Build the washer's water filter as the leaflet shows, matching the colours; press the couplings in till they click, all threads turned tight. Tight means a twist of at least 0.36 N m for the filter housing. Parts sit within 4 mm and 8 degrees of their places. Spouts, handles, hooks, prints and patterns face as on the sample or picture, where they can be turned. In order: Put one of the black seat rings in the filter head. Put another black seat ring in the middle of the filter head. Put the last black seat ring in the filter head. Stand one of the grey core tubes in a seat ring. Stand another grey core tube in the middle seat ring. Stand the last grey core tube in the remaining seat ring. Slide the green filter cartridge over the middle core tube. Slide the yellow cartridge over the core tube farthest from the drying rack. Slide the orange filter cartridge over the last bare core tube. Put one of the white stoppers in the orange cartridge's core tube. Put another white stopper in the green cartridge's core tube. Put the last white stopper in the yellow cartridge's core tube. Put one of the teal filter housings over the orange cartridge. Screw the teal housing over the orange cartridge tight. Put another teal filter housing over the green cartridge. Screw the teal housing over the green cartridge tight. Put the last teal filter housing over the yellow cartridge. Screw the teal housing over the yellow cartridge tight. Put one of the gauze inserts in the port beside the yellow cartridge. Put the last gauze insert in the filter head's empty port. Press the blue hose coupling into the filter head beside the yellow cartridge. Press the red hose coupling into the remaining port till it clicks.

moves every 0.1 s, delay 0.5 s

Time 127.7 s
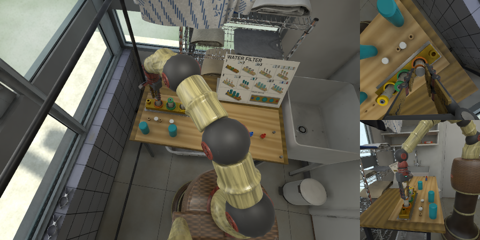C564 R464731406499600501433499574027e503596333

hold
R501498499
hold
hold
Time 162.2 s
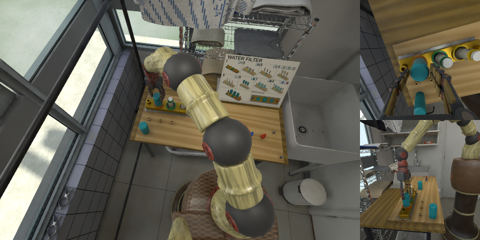C564 R465729405500600500596500473062e504594332

R501499498500542500500
R501499498500550500500
R501499498500552500500
R502499498500552500500
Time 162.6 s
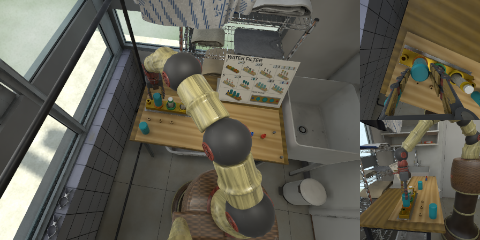C564 R465729406499600501596500528055e504594331

R502499498499552500500
R502499498499552500500
R502499498500552500500
R501499498500552500500
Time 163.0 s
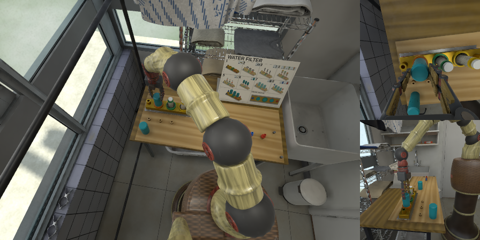C564 R465729406499600501595501468051e504594331

R501499498499551500500
R501499498500551501500
R502499498500552501500
R502499498500552500500
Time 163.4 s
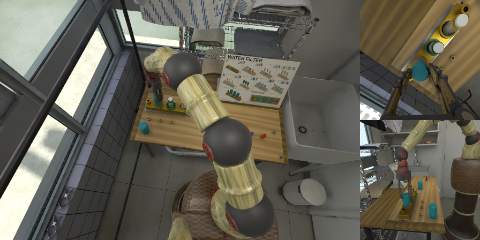C564 R465729406500600501544501410051e504594331

R501499498499552500500
R501499498499552501500
R501499498500552501500
R501499498500552501500
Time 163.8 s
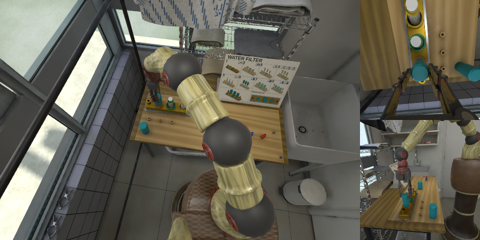C564 R465729406500600501468501405051e504594331

R501499498500552501500
R501499498500552501500
R501499498500551501500
R501499498500551501500
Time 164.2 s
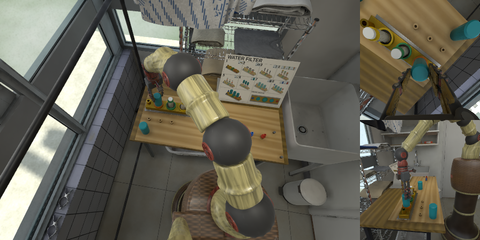C564 R465729406500600501410500456051e504594332

R501499498500552501500
R501499498500552501500
R501499498500552501500
R501499498500552501500
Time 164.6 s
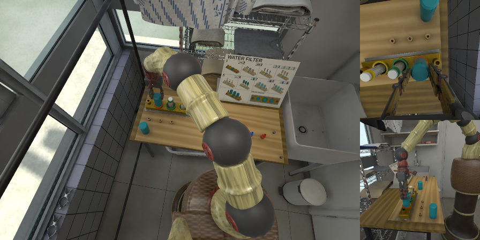C564 R465729406500600501405500533051e504595331

R501499498500552500500
R501499498500552500500
R501499498500552500500
R501499498500552500500
